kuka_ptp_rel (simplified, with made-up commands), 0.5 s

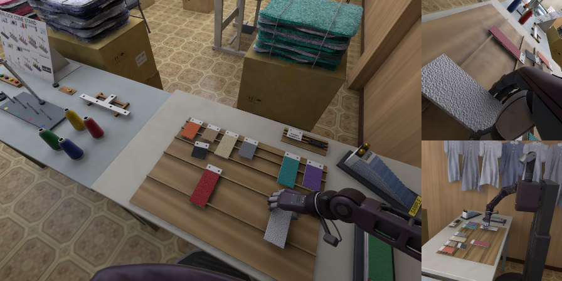R joints 47 64 -88 113 81 -32 -40, 340 -152 821, 0 0 -100, 19 98 0, 54, tips 13 5 105, 18 71 106, 3 71 105, -11 71 102, -23 68 92. Torso joints 726. Base. Head 15 54. Camera 121 16 1437, 56 15 -81, 26 -96 0

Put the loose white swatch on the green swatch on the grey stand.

PTP_REL {A1 1.46, A2 15.07, A3 6.08, A4 -1.37, A5 25.67, A6 -7.96, A7 -26.21}
GRIP(39.1)
